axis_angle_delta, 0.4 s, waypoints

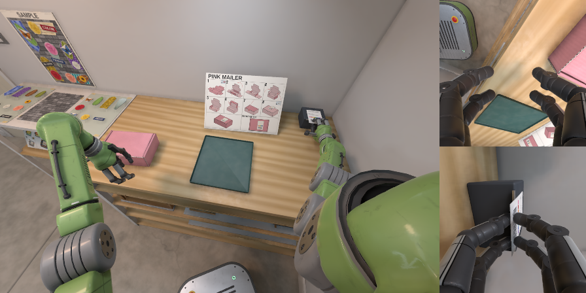R 604 -754 895, 86 -47 -21, 18 -10 98, 0, tips 18 -7 147, 18 8 147, -18 8 147, -18 -7 147. L 551 190 984, 5 -24 -97, 100 5 4, 50, tips 18 33 147, 18 -33 146, -18 -33 146, -18 33 147. Base. Head -19 50. Camera 106 -26 1537, 61 -21 -77, -32 -95 0

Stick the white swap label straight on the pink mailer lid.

right position: 0.1 0.0 0.1; rotation: 0.53 0.83 -0.15 0.1; thumb: 0.0 1.4 -0.8; index: 0.0 -2.3 -1.2; middle: 0.0 -2.3 -1.2; ring: 0.0 2.1 -1.2
left position: 0.1 0.0 0.0; rotation: -0.82 0.56 -0.07 0.1; gripper: 5.0; thumb: 0.0 0.0 0.0; index: 0.0 0.0 0.0; middle: 0.0 0.0 0.0; ring: 0.0 0.0 0.0
base: 0.0 0.0 0.0
head: 0.1 0.0
